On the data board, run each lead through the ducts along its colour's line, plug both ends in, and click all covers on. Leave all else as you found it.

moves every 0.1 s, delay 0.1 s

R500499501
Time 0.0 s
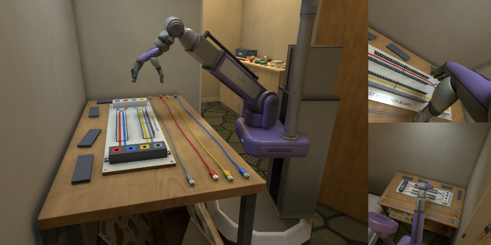C521 R460544496500600500400500500093t515490622i521603619m504605623r487605619l472601598e506509508

R500498501
R501495501e500496500
R501491501e500492501
R501487501e500488500
R500483501e500484500
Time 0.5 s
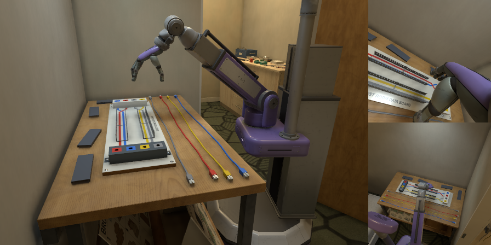C521 R460542496500600500400500500093t515490622i521603619m504605623r487605619l472601598e506507508

R500479501e500480500
R500479501e499480500
R501477502e500478501
R501477502e500478501
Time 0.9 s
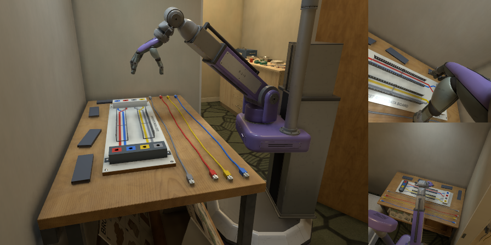C521 R460535496500600500400500500093t515490622i521603619m504605623r487605619l472601598e505499508

R501476501e500477500
R500476501e499476499
R500476501e500476501
R501477501e500478500
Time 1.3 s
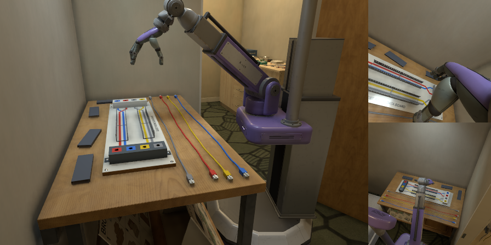C521 R460525496500600500400500500093t515490622i521603619m504605623r487605619l472601598e506490508

R501477501e500478501
R501478501e500479500
R500478502e500479500
R500480502e500480500
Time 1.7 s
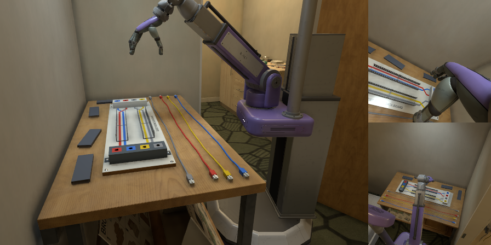C521 R460516496500600500400500500093t515490622i521603619m504605623r487605619l472601598e506480508

R500478501e500479500
R501482501e500483499
R501482501e500483500
R501481502e500481500
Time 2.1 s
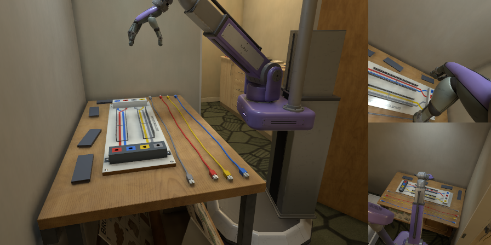C521 R460507496500600500400500500093t515490622i521603619m504605623r487605619l472601598e506472508

R500477501e500478500
R500481501e500481500
R501481501e500482500
R501481502e501481501
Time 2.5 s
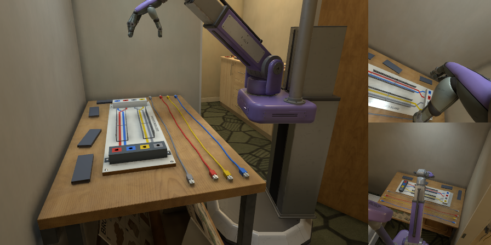C521 R460499496500600500400500500093t515490622i521603619m504605623r487605619l472601598e505464508

R501478502e500479500
R500475501e499476501
R500475501e499476499
R501476501e500477500
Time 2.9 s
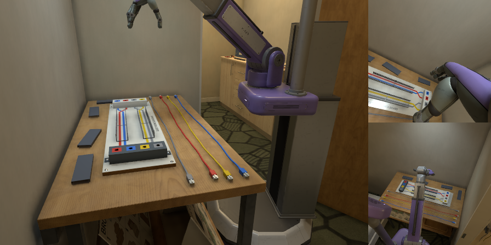C521 R460491496500600500400500500093t515490622i521603619m504605623r487605619l472601598e506455508

R501477502e501478500
R501481502e500482500
R500481502e500481500
R500478501e500478500
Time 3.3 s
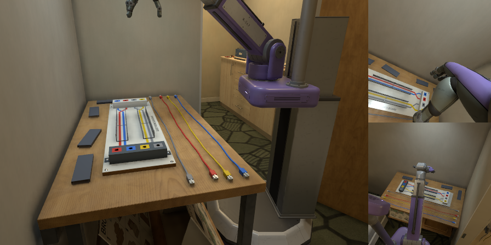C521 R460482496500600500400500500093t515490622i521603619m504605623r487605619l472601598e506447508

R501476501e500477500
R501476501e500477500
R501478502e500479500
R500480502e500480501
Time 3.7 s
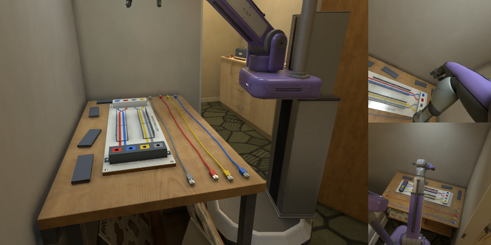C521 R460473496500600500400500500093t515490622i521603619m504605623r487605619l472601598e506437508

R500484502e500484501
R501489501e501489500
R501493501
hold
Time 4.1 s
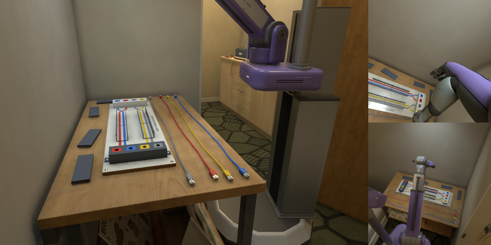C521 R460466496500600500400500500093t515490622i521603619m504605623r487605619l472601598e506431508

hold
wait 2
Rm500498500
Ri498500500m500480500r500490503l500497501
Ri496500500m500457492r500466500l501481506
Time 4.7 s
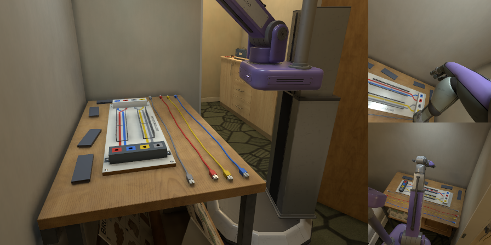C521 R460466496500600500400500500093t515490622i521603619m504605623r487605619l472601598e506430508

Ri495500499m502440473r502438482l505453501
Rm502453468r503440465l509438479
Rm502474476r504459459l509451471
Ri499500500r503484472l507475471
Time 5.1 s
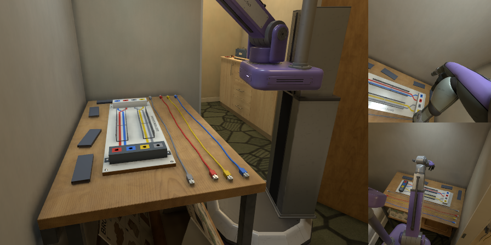C521 R460466496500600500400500500070t515490622i516603619m505546603r488547607l475558601e506430508

Rm501496492l503493485
Rt500501500r500499495l502498492
R503502498499500500500t500504500i500496501m500498495r500500498
R507507494498499500500t500508500i500493502
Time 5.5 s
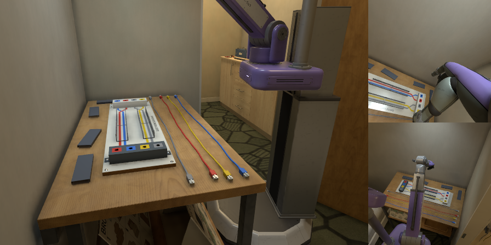C521 R460466496500600500400500500065t515490622i516603619m506537588r491531580l481533572e506430508

R513515486497499500500t500510500i500491503l501500500
R519522480496498500500t500511500i500493502
R521525477496498499500t500511500i500494502
R520524479496498499500t500511500i500493501
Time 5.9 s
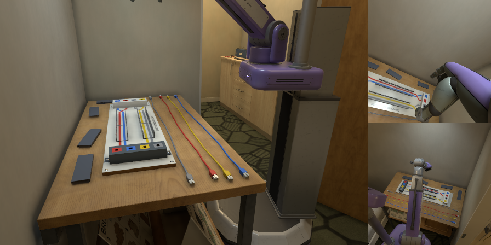C521 R464472490500600496400500498050t515500622i516595621m506536587r491532579l482532571e510436506

R515518485496499499500t500510500i499491501
R510510491497499500500t500507500i499490501
R505504497t500506500i500492501
Rt500504500i500491501
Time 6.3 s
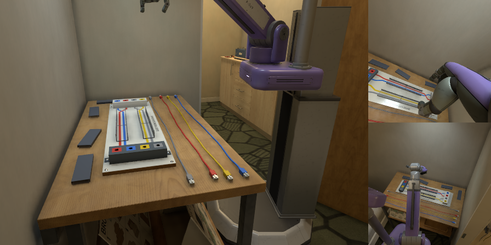C521 R471480483501600492400501496034t515512622i515585622m506536587r491532579l482532571e516443503

R501499501t500504500i500490500
Rt500505500i500491500
Rt500506500
Rt500507500i500494500
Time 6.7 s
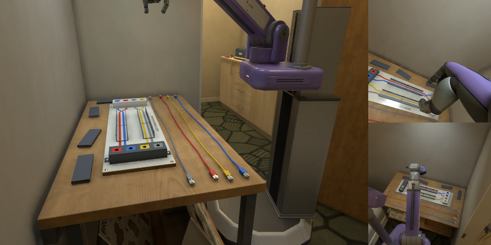C521 R471480482501600491400501496023t515517622i515574623m506536587r491532579l482532571e516444502

Rt500506500
R500499503t500499500i500496500
Rt501512496i502484497m500499498r500499497l501500498
R501499502t500502500i500499500m501500500r500500499l501500500
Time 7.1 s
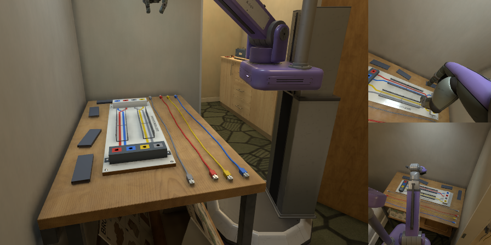C521 R471480482501600492400501496014t515524622i515568623m506536587r491532579l482532571e516443503

Rt500504499i500497499
Rt499498501i498508501m500500501l500500501
hold
R499499503 B500500501
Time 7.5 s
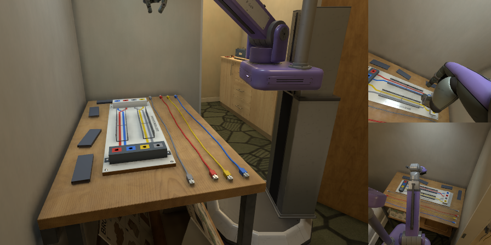C521 R471480483501600491400501496007t515528621i516564622m507536586r491532578l482532570e516443503

R498499505500501500500i500502500 B500500503
R497499507 B499500506
R497499509500502500500 B499500508
R496499511 B499500510
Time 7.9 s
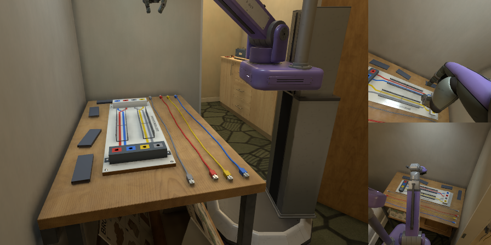C521 R471480483501600492400501496010t515527621i515568623m506536587r491532578l481532570e516443503

R494499512500502500500 B499500511
R492499514500503500500 B499500513
R492499516500503500500 B498500515
R491499518500504500500 B498500517
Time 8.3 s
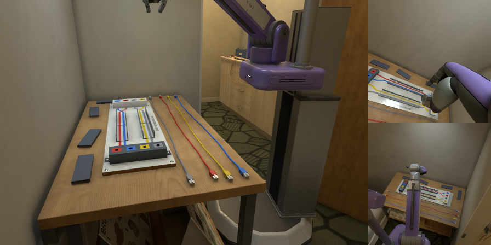C521 R471480483501600491400501496010t515527622i515568623m506536587r491532578l481532570e516443503

R491499520500504500500 B498501519
R490499521500504500500 B498501520
R489500522500504500500 B498500521
R488499523500505500500 B498500522
